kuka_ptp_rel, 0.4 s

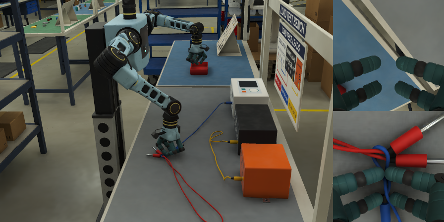R joints 34 95 -79 119 -113 54 76, 265 -430 -6, -6 -7 -100, -73 68 0, 0, tips 19 -12 109, 19 4 110, -19 9 109, -19 -15 109. L joints 108 96 -118 121 -97 82 -103, 354 404 140, 0 0 -100, -63 -77 0, 16, tips 19 16 109, 19 -16 109, -19 -16 109, -19 16 109. Torso joints 812. Base. Camera 431 -1755 776, -12 91 -40, 99 11 -4

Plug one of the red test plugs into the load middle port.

R: PTP_REL {A1 -0.02, A2 0.10, A3 -0.02, A4 0.21, A5 -0.15, A6 -0.01, A7 0.19}
R: SET_thumb({thumb_x 0.0, thumb_y 7.1, thumb_z -5.0})
R: SET_index({index_x 0.0, index_y -5.6, index_z -7.8})
R: SET_middle({middle_x 0.0, middle_y -8.1, middle_z -7.3})
R: SET_ring({ring_x 0.0, ring_y 9.4, ring_z -6.9})
L: PTP_REL {A1 0.00, A2 0.21, A3 0.01, A4 0.06, A5 -0.05, A6 0.00, A7 -0.14}
